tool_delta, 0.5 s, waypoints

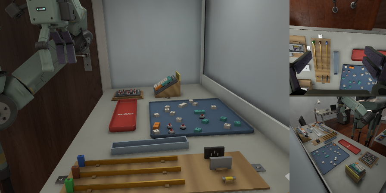R -203 60 473, 1 100 0, -7 0 100, 120. Base. Camera 288, -2 29 96, 100 6 0

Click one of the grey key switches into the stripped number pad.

R497499502 B586482499
